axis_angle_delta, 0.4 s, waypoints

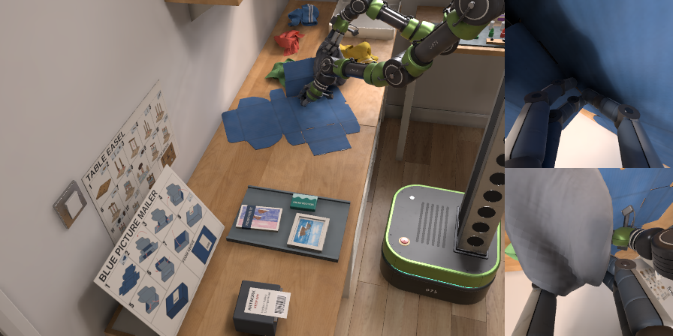R 594 -208 181, 36 51 -78, -54 80 27, 0, tips 0 -12 146, 12 0 145, -12 1 146. L 668 -84 13, 58 -40 -71, 4 89 -46, 0, tips 0 -1 141, 12 -26 150, -12 -4 146. Base. Camera 185 1494 1221, 31 -65 -70, -93 -35 -10

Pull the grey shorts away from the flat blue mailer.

right position: 1.6 0.2 3.2; rotation: -0.48 -0.71 -0.52 0.8; thumb: 0.0 2.4 -1.3; index: 0.0 -1.4 -0.8; middle: 0.0 -1.6 -0.9
left position: -0.5 0.7 -2.0; rotation: 0.90 0.34 0.27 3.0; thumb: 0.0 -1.3 -0.8; index: 0.0 4.0 -1.4; middle: 0.0 1.7 -0.9
base: 0.0 0.0 0.0
